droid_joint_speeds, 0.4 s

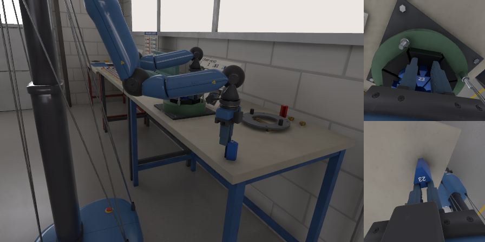R joints 28 16 88 0 -103 30, 477 -428 63, 0 0 -100, -85 -52 0, 14. L joints -16 26 78 0 -104 136, 567 75 95, 0 1 -100, -87 -49 0, 28. Torso joints 805. Base. Camera 59 -1072 402, 34 88 -34, 94 -35 4

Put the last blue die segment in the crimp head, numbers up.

[-0.10, 0.05, 0.36, 0.01, -0.39, -0.02, 0.92, 0.07, -0.05, 0.27, 0.00, -0.23, 0.02, 0.70, 0.000, 0.000, 0.000, 0.000]
